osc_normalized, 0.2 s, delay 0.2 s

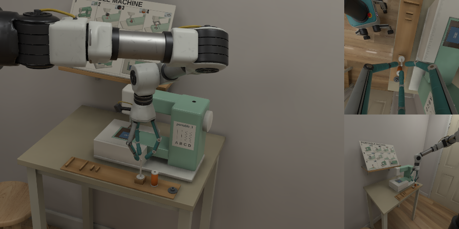R 333 -451 916, 0 0 -100, 74 -67 0, 23, tips 0 -18 199, 16 9 199, -15 9 199. Base. Camera -946 -427 1757, 88 -8 -47, -6 -100 6

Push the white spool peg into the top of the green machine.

[-0.001, -0.002, -0.091, 0.003, 0.005, -0.001, 0.73, 0.000, 0.000, 0.000, 0.000, 0.000, 0.000, 0.000, 0.000, 0.000, 0.000, 0.000, 0.000]
